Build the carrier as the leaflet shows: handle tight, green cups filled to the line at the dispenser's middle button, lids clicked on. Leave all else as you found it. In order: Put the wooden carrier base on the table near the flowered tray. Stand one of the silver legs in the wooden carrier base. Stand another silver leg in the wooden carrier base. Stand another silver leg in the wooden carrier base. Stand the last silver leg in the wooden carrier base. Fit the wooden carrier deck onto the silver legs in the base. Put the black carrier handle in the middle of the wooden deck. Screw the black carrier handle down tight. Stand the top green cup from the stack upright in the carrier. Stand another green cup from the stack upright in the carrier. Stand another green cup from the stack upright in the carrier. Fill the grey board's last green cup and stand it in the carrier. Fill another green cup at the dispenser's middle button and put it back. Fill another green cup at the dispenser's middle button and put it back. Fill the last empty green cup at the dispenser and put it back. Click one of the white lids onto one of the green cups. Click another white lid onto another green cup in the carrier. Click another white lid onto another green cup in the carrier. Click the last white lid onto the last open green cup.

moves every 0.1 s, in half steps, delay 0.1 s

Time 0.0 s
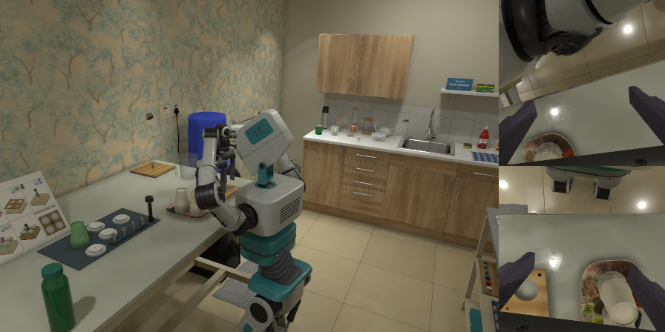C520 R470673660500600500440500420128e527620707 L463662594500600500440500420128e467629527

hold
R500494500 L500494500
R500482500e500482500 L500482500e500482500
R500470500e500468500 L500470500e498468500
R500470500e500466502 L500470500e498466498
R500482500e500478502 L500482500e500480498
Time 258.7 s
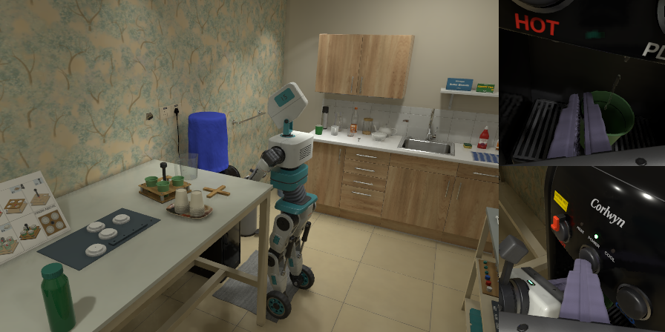C520 R474788890418547468464500593000e580708939 L452823891421544543532470590006e507735814

R495500503
hold
hold
hold
hold
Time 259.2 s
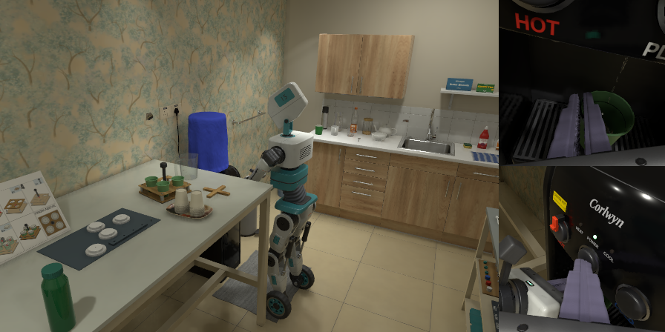C520 R474788890418547468464500593000e580708939 L452823891421544543532470590006e507735814

hold
hold
hold
hold
hold
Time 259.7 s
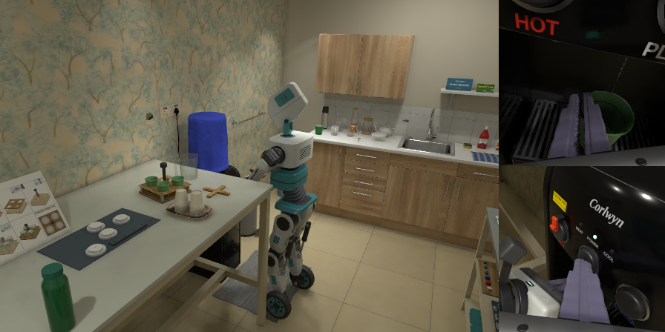C520 R474788890418547468464500593000e580708939 L452823891421544543532470590006e507735814

hold
hold
hold
hold
hold
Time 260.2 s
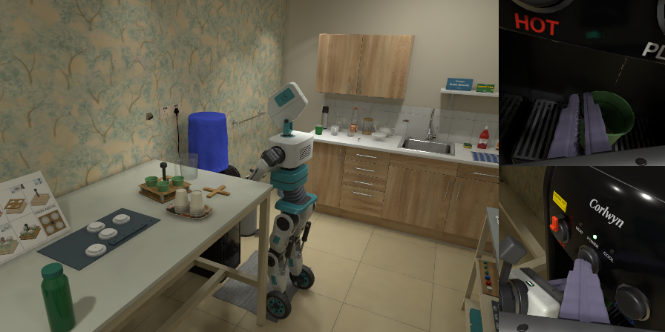C520 R474788890418547468464500593000e580708939 L452823891421544543532470590006e507735814

hold
hold
hold
hold
hold
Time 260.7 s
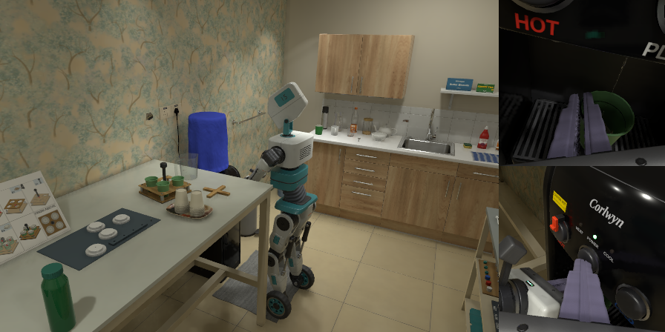C520 R474788890418547468464500593000e580708939 L452823891421544543532470590006e507735814

hold
hold
hold
hold
hold
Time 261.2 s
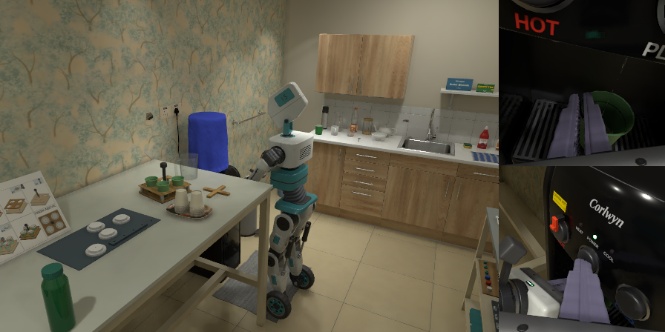C520 R474788890418547468464500593000e580708939 L452823891421544543532470590006e507735814

hold
hold
R507500497
R513500494
R518500491
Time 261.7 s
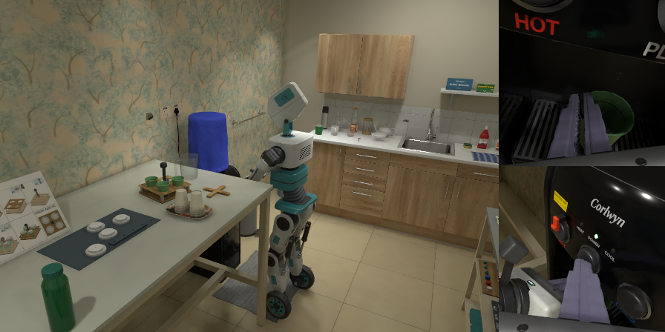C520 R474788890417547469464500593000e580708939 L452823891421544543532470590006e507735814

R526500489
R535500484
R542500479
R542500479 L502496498
hold
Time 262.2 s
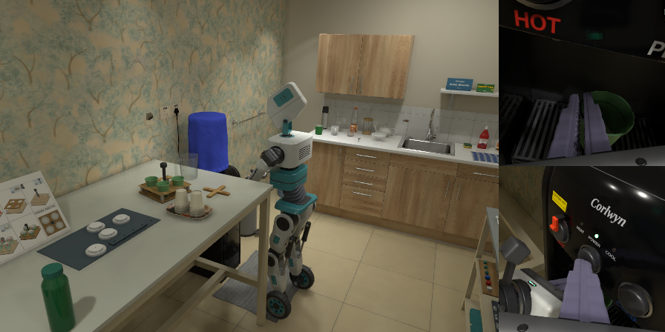C520 R474788890416546472467499595000e579707940 L452823891421544543532470590006e507735814

hold
R516490501
hold
R496500499
R489500502
